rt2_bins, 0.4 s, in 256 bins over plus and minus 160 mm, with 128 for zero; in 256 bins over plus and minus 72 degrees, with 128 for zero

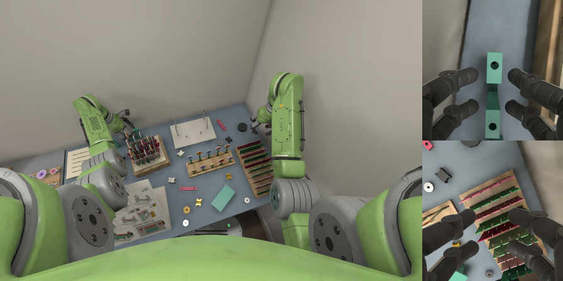R 484 -213 222, 5 1 -100, -11 -99 -2, 30, tips 18 -23 146, 18 23 146, -18 23 146, -18 -23 146. L 558 417 71, 12 -23 -97, -89 -46 0, 28, tips 18 22 147, 18 -22 147, -18 -22 146, -18 22 147. Base. Head 0 62. Camera 99 1 846, 47 0 -88, 0 -100 0

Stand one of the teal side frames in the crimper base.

0 128 128 128 128 128 128 193 128 128 128 128 128 128 128 128 128 128 128 128 128 128 125 128 128 128 201 128 127 128 128 129 128 128 128 128 128 126 128 128 128 128 128 128
